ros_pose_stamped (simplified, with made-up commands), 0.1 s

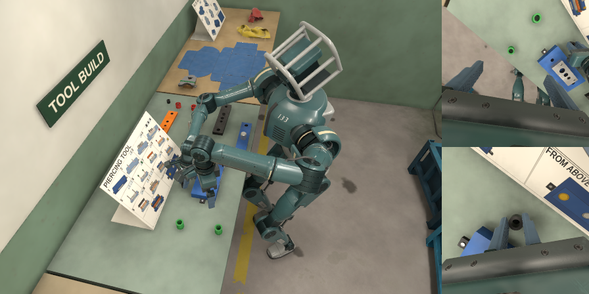R 548 20 26, 25 8 -97, 31 -95 0, 24. L 493 268 296, 0 0 -100, 0 -100 0, 110. Base. Camera 599 821 1122, -19 -65 -74, -96 29 -2
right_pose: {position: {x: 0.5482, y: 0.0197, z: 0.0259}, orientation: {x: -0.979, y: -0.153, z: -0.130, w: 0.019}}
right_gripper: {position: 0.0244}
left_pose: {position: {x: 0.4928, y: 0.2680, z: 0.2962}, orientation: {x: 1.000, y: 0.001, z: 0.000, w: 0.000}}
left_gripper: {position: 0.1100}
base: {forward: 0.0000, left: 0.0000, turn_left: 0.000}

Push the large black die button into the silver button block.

right_pose: {position: {x: 0.5482, y: 0.0198, z: 0.0290}, orientation: {x: -0.979, y: -0.153, z: -0.131, w: 0.020}}
right_gripper: {position: 0.0000}
left_pose: {position: {x: 0.4927, y: 0.2680, z: 0.2961}, orientation: {x: 1.000, y: 0.001, z: 0.000, w: 0.000}}
base: {forward: 0.0000, left: 0.0002, turn_left: 0.000}
